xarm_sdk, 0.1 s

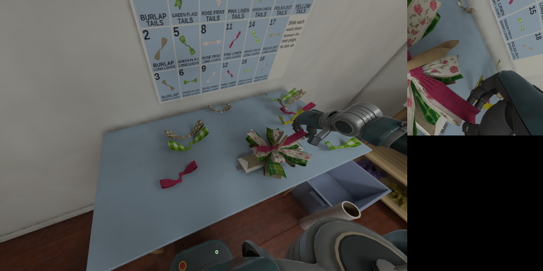R 386 -547 973, 8 -41 -91, 99 16 1, 24, tips 14 24 124, 24 64 126, 6 63 125, -10 43 56, -22 41 51. Base. Head -17 49. Camera 125 -29 1408, 63 -19 -75, -30 -96 0
arm.set_servo_cartesian([385.6, -546.7, 972.7, 179.3, 24.7, 98.8])
arm.set_gripper_position(215)
arm.move_thumb(14.3, 23.9, 124.5)
arm.move_index(24.2, 63.8, 125.8)
arm.move_middle(6.1, 62.6, 125.1)
arm.move_ring(-10.0, 43.0, 55.9)
arm.move_little(-21.8, 41.5, 50.9)
base.move(0.0, 0.0, 0.0)
head.move(-17.2, 48.7)

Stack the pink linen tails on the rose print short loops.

arm.set_servo_cartesian([385.6, -546.8, 971.1, 179.3, 24.7, 98.8])
arm.set_gripper_position(86)
arm.move_thumb(17.3, 46.3, 117.5)
arm.move_index(21.8, 50.9, 121.3)
arm.move_middle(5.7, 52.1, 120.6)
arm.move_ring(-10.1, 43.3, 55.8)
arm.move_little(-21.2, 41.7, 51.7)
base.move(0.0, -0.2, 0.0)
